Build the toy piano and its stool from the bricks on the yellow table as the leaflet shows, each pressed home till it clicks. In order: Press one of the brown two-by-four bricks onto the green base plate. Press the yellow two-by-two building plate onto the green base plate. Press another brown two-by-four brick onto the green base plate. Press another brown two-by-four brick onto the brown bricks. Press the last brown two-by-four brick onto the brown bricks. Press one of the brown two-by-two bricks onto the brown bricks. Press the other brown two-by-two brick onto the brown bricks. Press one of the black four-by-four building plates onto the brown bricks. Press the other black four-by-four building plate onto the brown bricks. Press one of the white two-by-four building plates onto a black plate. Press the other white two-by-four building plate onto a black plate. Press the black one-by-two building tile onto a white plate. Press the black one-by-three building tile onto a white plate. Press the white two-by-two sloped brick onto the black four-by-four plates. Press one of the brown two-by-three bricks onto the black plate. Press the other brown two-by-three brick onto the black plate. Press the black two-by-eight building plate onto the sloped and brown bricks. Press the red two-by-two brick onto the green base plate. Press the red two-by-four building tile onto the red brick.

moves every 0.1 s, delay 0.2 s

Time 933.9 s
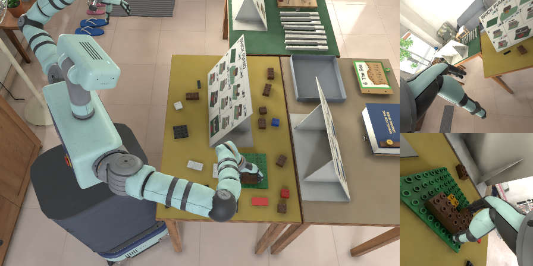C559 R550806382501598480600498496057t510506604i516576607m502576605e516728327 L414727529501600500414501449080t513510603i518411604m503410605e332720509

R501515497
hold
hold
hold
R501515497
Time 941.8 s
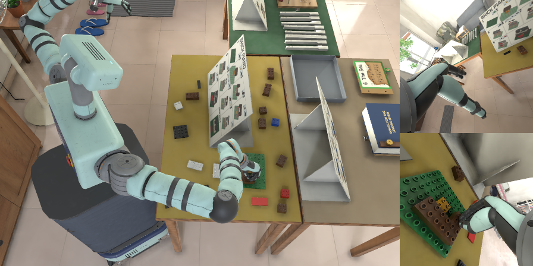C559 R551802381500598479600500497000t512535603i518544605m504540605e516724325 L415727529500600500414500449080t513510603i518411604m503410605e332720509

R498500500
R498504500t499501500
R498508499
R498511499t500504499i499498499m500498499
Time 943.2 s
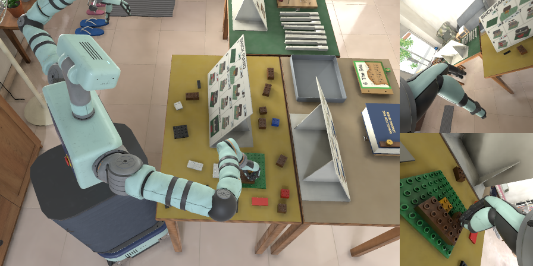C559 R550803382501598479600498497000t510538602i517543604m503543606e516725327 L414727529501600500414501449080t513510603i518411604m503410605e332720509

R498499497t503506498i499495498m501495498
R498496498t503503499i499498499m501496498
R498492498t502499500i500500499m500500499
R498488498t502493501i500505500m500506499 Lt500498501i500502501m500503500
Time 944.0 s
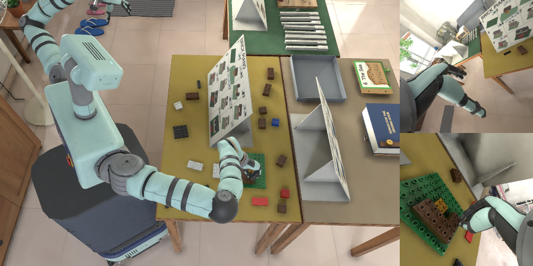C559 R550797382500598479600499497001t513533603i518547604m503546605e515722324 L415726529500600500414500449080t513508604i518413605m503413605e332720509

R499451499e494476494 L499479499
R500456499t500499500 L499486499
R499466499 L499492499
R499477499 Li500500499
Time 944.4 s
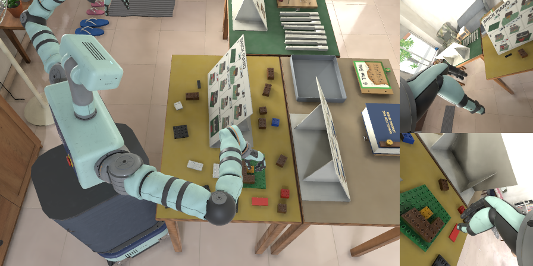C559 R550777382500598480600499497012t513527605i517552605m503552605e512712321 L415717529500600500414500449077t513505604i518416606m503416605e335716510

R500488499
hold
Li500499500
hold
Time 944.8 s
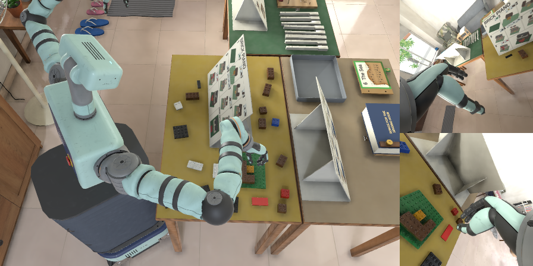C559 R550766382500598479600500497013t513527605i517552605m503552605e510708319 L415715529500600500414500449076t513505604i518417606m503416605e335715510

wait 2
L499498498
hold
L499498499
L499498499
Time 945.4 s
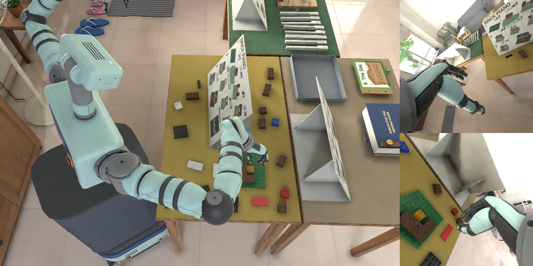C559 R550766382500598479600500497013t513527605i517552605m503552605e510708319 L415715529500600500414500449077t513505604i518416606m503416605e335715510

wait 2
B500501498
B500505493
B499510486
B498514479
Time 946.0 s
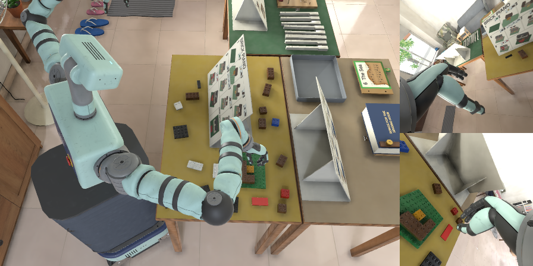C559 R550766381500598479600500496013t513527605i517552605m503552605e510708319 L415715529500600500414500449077t513505604i518416606m503416605e336715511

B498519471
B498524464
B498529457
B498533451
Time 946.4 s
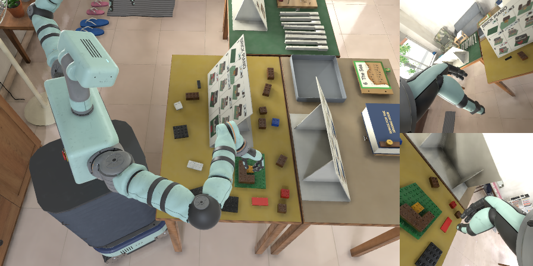C559 R545766375498598479599500489013t513527605i517552605m503552605e502708317 L421715533500600500410500456077t513505604i518416606m503416605e340715519

B498537445
B498540440
R499498501 B498543436
B498546431
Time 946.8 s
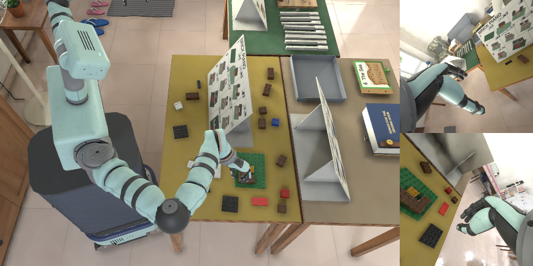C559 R532766365495598480596500473013t513527605i517552605m503552605e482708314 L436715540500600500404500471077t513505604i518416606m503416605e352715539

B497549427
B497551424
B498553421
B498554420
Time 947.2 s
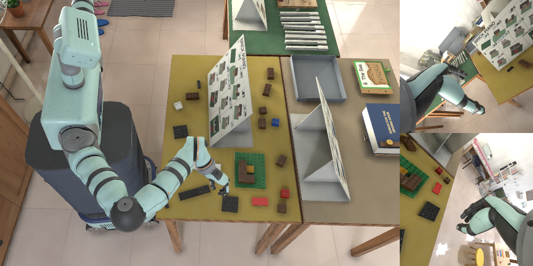C559 R512766354490598482588500453013t513527605i517552605m503552605e453708315 L456715546500600500400500493077t513505604i518416606m503416605e374715562

B498554420
B498554419
B498554419
B498554420
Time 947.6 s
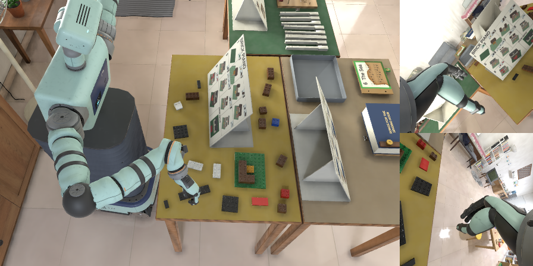C559 R488766347486598484573500432013t513527605i517552605m503552605e421708324 L481715547500600500402500518077t513505604i518416606m503416605e405715583

B498552423
B498550426
B498548429
B498545432
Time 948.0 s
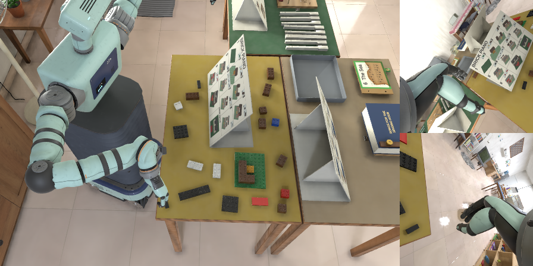C559 R462766347483598488555499416013t513527605i517552605m503552605e392708341 L505715542500600500409500541077t513505604i518416606m503416605e440715595

B498542436
B498539441
B498536447
B498531454
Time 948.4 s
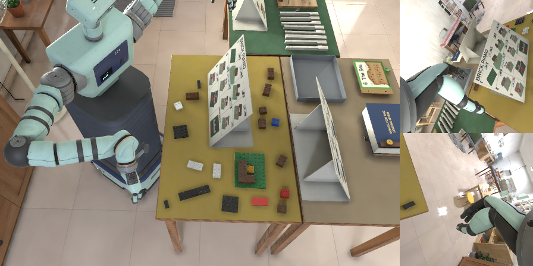C559 R444766350481598492538500408013t513527605i517552605m503552605e371708360 L522715534500600500418500557077t513505604i518416606m503416605e472715599

B498527460
B498523466
B499518473
B499512481
